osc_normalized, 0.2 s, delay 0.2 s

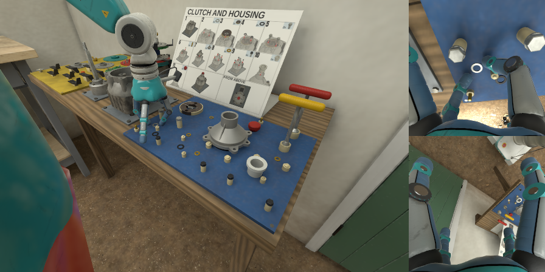R 383 -249 1301, 0 0 -100, 0 100 0, 126, tips 0 -73 123, 72 0 123, 0 72 123, -72 0 123. L 319 462 821, 0 1 -100, 70 -72 0, 23, tips 0 18 123, 96 0 109, 0 -18 123, -96 0 109. Base. Head 47 37. Camera 135 64 1089, 54 58 -61, 73 -68 0

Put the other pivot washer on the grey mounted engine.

[0.000, 0.000, 0.000, 0.000, 0.000, 0.000, -1.00, 0.000, 0.000, 0.000, 0.000, 0.000, 0.000, 0.000, 0.000, 0.000, 0.000, 0.000, 0.000, 0.000, 0.000, 0.000, 0.000, 0.000, 0.000, 0.76, 0.000, -0.030, -0.002, 0.000, 0.000, 0.000, 0.000, 0.026, -0.003, 0.000, 0.000, 0.000, 0.000, 0.000, 0.000, 0.000, 0.000]
